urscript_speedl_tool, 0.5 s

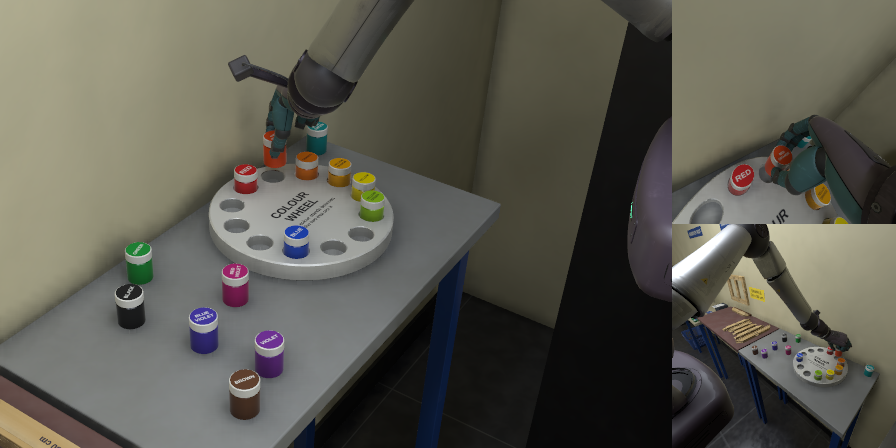R -55 661 1187, -24 96 16, -1 -17 98, 28, tips 15 26 124, 24 69 125, 7 68 125, -10 42 56, -22 42 51. Camera 1612, 3 56 83, 100 -5 0

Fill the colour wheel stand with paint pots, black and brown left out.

speedl(in_tool([-0.003, -0.004, 0.020, 0.00, 0.00, 0.00]), a=5)
rq_move(221)
set_thumb([0.000, 0.000, 0.000])
set_index([0.000, 0.000, 0.000])
set_middle([0.000, 0.000, 0.000])
set_ring([0.000, 0.000, 0.000])
set_little([0.000, 0.000, 0.000])
